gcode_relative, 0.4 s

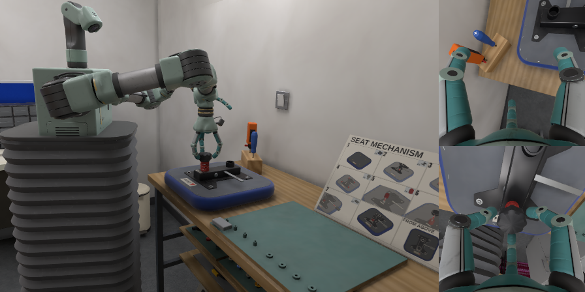R 464 27 158, 0 0 -100, 16 -99 0, 58, tips 0 -37 147, 32 18 146, -32 18 147. L 535 306 266, 50 -31 -81, -50 -86 1, 142, tips 0 82 147, 71 -41 147, -71 -41 147. Base. Camera 338 -1136 479, 15 96 -24, 99 -15 3

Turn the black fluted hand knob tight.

T1 G91 G1 X0.8 Y0.4 Z0.8 A0.0 B0.1 C38.5 S58.3
